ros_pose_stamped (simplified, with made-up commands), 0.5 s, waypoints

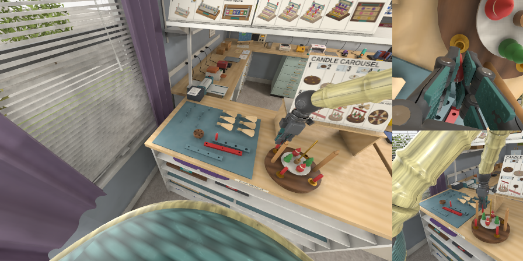R 697 -199 127, 0 0 -100, -99 -14 0, 8. Camera 125 29 661, 64 26 -72, 38 -93 0
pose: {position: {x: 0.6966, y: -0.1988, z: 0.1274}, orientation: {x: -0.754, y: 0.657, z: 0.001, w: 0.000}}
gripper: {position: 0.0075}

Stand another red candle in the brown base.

pose: {position: {x: 0.6983, y: -0.2104, z: 0.1220}, orientation: {x: -0.754, y: 0.657, z: -0.003, w: -0.001}}
gripper: {position: 0.0000}
